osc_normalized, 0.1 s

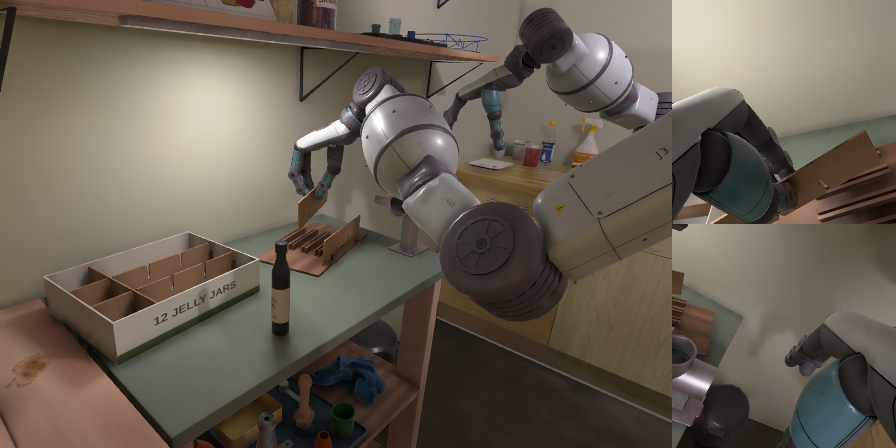R 697 -59 273, 0 0 -100, 100 0 0, 119, tips 21 -14 152, 30 130 154, 6 130 155. L 860 277 155, 7 3 -100, -84 -54 -8, 0, tips 21 -48 153, 30 -67 154, 6 -67 154. Base. Camera 160 853 408, 69 -64 -34, -66 -75 5

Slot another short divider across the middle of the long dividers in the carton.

[0.000, 0.000, 0.000, 0.000, 0.000, 0.000, -1.00, 0.000, 0.000, 0.000, 0.000, 0.000, 0.000, 0.000, 0.000, 0.000, -0.005, 0.127, -0.001, 0.000, 0.001, 0.103, 1.00, 0.000, 0.000, 0.000, 0.000, 0.000, 0.000, 0.000, 0.000, 0.000, 0.000, 0.000, 0.000]
